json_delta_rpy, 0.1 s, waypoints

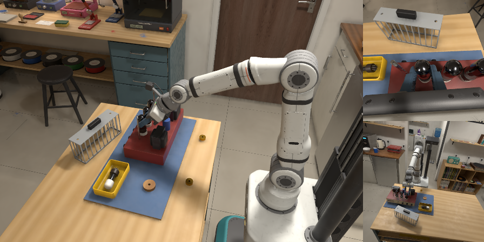R 618 -49 992, 68 0 -73, -1 -100 0, 28. Base. Camera 315 731 1698, 14 -75 -65, -98 -21 2

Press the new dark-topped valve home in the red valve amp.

{"arm": {"position": {"x": -0.3, "y": 0.0, "z": 1.9}, "rotation": {"roll": -0.3, "pitch": -0.3, "yaw": 0.3}, "grip": 0.34}, "base": {"forward": 0.5, "left": 0.0, "turn_left": 0.0}}
